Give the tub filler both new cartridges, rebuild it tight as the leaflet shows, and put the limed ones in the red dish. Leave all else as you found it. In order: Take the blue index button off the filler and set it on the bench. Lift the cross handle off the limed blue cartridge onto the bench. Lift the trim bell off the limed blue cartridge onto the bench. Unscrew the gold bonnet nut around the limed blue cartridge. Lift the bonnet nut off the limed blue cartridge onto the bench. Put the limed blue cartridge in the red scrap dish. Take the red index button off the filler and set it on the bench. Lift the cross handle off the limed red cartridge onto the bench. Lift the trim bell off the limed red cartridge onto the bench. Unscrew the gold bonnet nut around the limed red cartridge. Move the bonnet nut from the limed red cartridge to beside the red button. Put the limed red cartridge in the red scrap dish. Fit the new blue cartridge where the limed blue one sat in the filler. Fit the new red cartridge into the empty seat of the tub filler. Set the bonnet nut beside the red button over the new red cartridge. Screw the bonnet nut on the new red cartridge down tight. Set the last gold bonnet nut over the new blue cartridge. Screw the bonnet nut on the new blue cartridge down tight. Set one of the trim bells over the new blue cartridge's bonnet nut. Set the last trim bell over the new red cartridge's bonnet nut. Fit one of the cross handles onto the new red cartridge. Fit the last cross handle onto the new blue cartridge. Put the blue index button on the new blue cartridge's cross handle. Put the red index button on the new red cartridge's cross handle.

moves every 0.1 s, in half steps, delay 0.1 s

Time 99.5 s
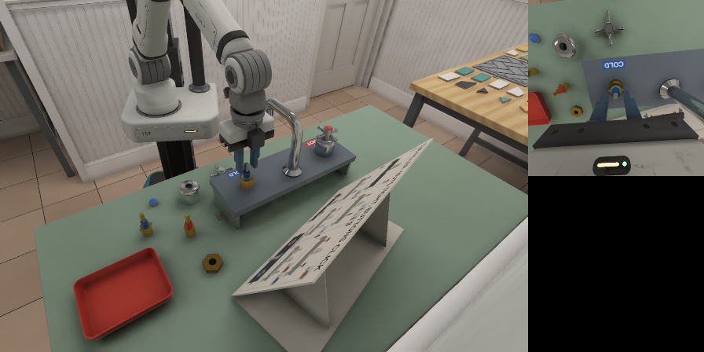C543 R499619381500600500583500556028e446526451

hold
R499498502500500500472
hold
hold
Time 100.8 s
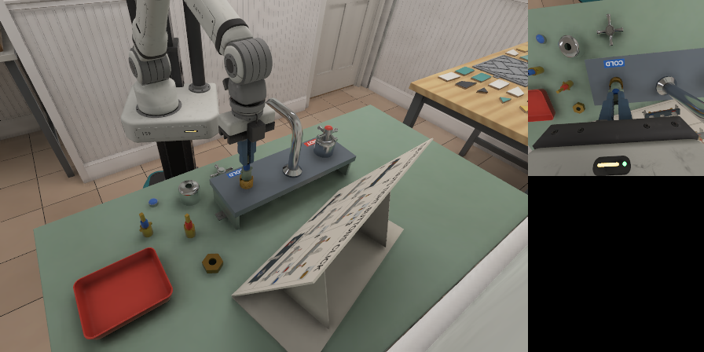C543 R499611381500600500583500556008e446525452

R469410470
R453430454
R436460436
R427484425
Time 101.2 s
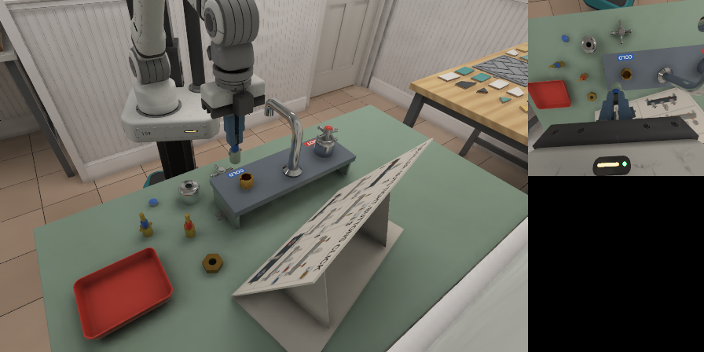C543 R491593374501600500583499556008e441523452

R421504422
R421516422
R423526424
R423534424
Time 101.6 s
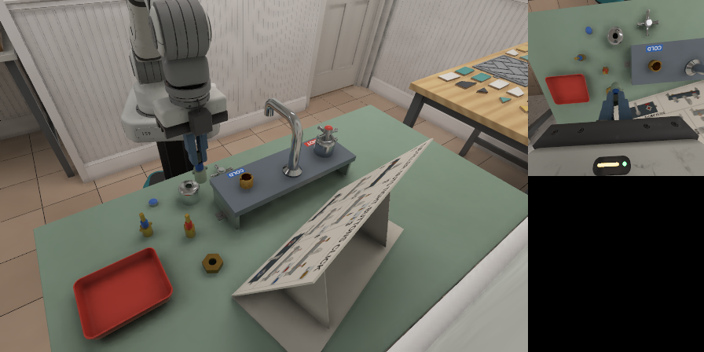C543 R475595357501600501583499556008e437528442

R424540427
R426542427
R428546428
R430550428
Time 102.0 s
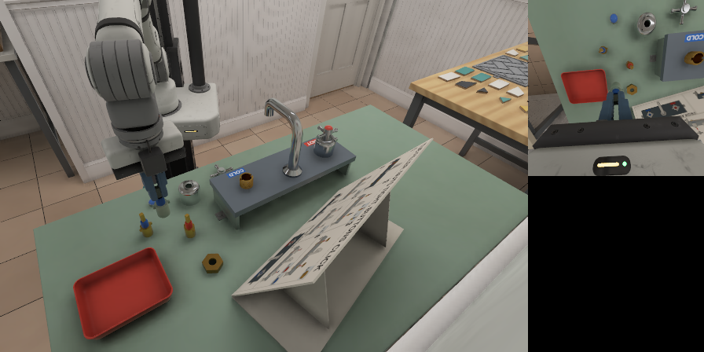C543 R459604341501600501583499556008e432536431

R429552430
R431554433
R431556433
R434556434
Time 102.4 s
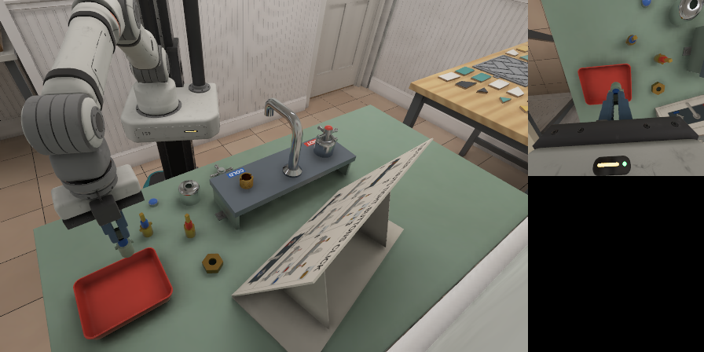C543 R444615326501600501583499556008e427548418

R447550448
R465540464
R482520482
hold
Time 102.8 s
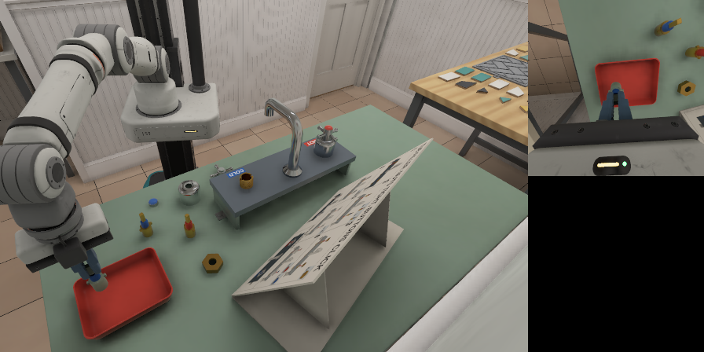C543 R434625316501600500583499556008e422563408

hold
hold
hold
R499524502
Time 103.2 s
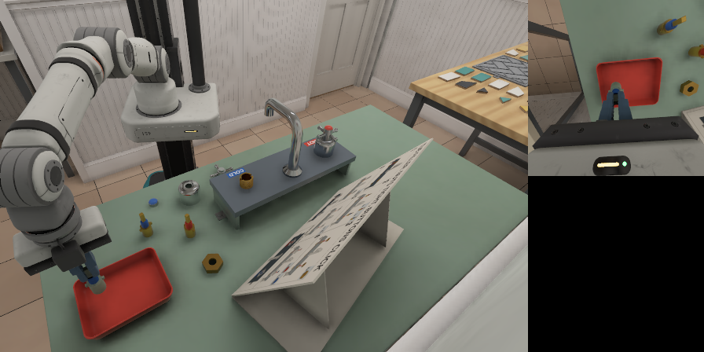C543 R434625315500600500583500556008e422564408

R499546502
R500548500
R500536500
R500526500
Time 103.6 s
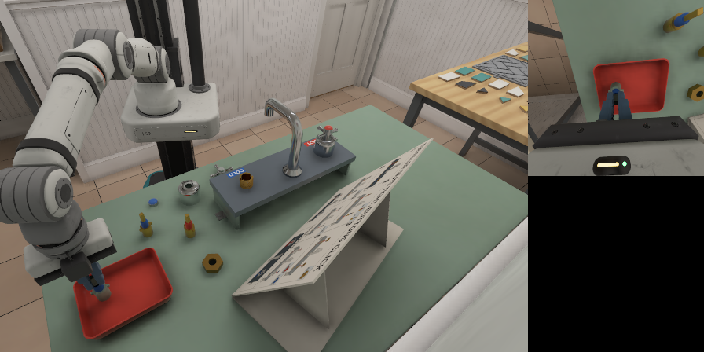C543 R434634315500600500583500556008e422565407

R500518500
R500510500
hold
hold
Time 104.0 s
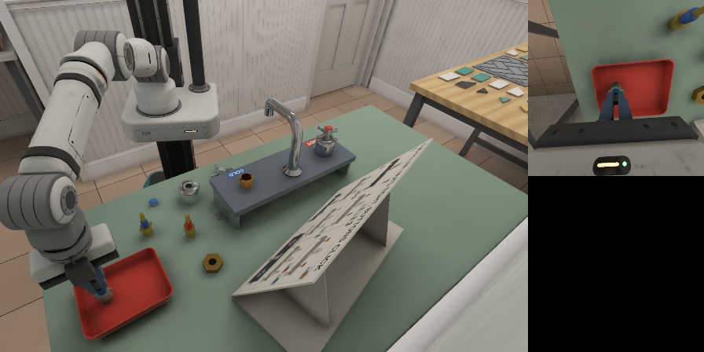C543 R434636315500600500583500556008e422566407

R499502502
R499500502500500500521
hold
hold
R500498500
